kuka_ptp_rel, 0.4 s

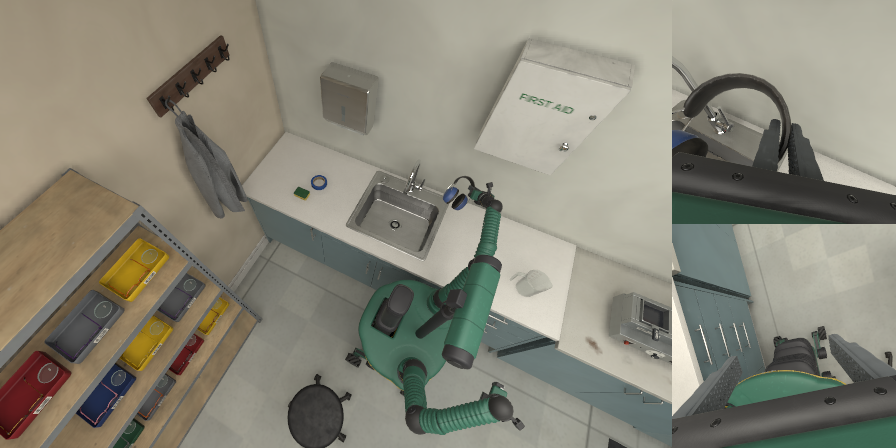R joints 86 42 143 84 -31 111 -133, 322 -179 1258, 21 19 -96, -1 -98 -20, 110. L joints 50 15 -51 77 -14 43 16, -50 780 1241, -42 70 -58, 91 35 -23, 12. Torso joints 545. Base. Camera -187 -443 2669, -25 41 -88, 87 49 -2

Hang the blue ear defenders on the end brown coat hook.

L: PTP_REL {A1 -9.59, A2 -2.70, A3 -12.56, A4 3.94, A5 -16.60, A6 -4.40, A7 19.71}
L: GRIP(0.0)
